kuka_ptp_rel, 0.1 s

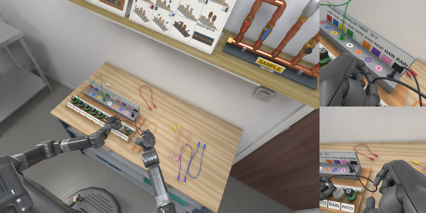R joints 68 57 -68 109 65 -43 75, 526 -135 1045, 6 69 -72, 100 -8 0, 13, tips 17 27 106, 17 67 108, 6 43 74, -10 40 66, -21 39 60. L joints 37 13 -50 100 -18 -78 127, 581 36 959, 68 -47 -56, -57 -82 -1, 0, tips 19 -39 104, 19 -54 106, 6 -44 69, -10 -40 61, -21 -40 55. Torso joints 334. Base. Camera 142 -369 2035, 53 20 -83, 49 -87 10

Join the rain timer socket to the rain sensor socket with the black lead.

L: PTP_REL {A1 -0.28, A2 0.04, A3 -0.03, A4 -0.40, A5 -0.25, A6 0.56, A7 0.26}
L: SET_thumb({thumb_x 0.2, thumb_y 1.2, thumb_z 0.5})
L: SET_middle({middle_x 0.0, middle_y 0.0, middle_z -1.0})
L: SET_little({little_x -0.3, little_y 0.0, little_z -1.5})
